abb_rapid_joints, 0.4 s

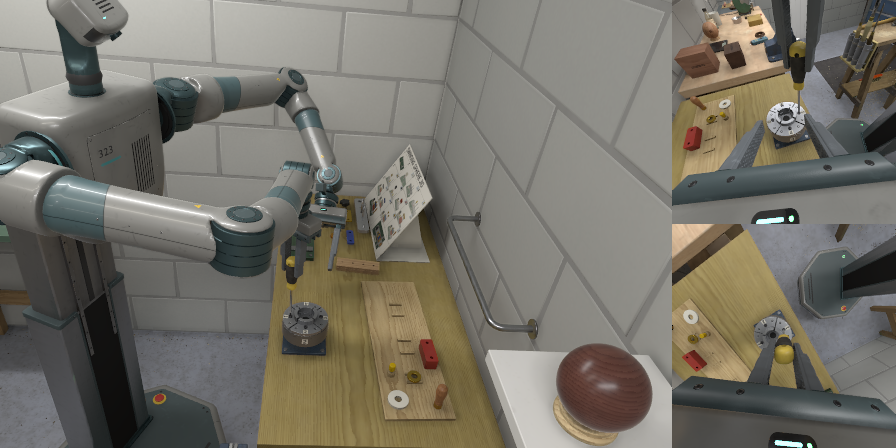R joints 88 -6 -99 98 -93 82 -149, 448 168 251, 0 0 -100, -96 29 0, 31. L joints 75 77 -110 115 -45 28 -84, 467 277 198, 17 -77 -61, -98 -22 0, 75. Torso joints 917. Camera 843 -751 1043, -25 80 -54, 93 35 8
T_ROB_R: MoveAbsJ [87.8,-5.7,-98.6,98.0,-93.5,82.1,-149.3], vmax, fine, tool0;
T_ROB_R: g_MoveTo 31.0;
T_ROB_L: MoveAbsJ [74.7,76.7,-110.3,114.7,-45.4,28.4,-83.7], vmax, fine, tool0;
T_ROB_L: g_MoveTo 74.7;
Set_torso [916.6];

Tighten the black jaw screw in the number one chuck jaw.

T_ROB_R: MoveAbsJ [87.3,-5.8,-99.0,97.7,-93.9,81.8,-150.4], vmax, fine, tool0;
T_ROB_R: g_MoveTo 21.2;
T_ROB_L: MoveAbsJ [74.6,76.6,-110.3,114.5,-45.3,28.5,-83.8], vmax, fine, tool0;
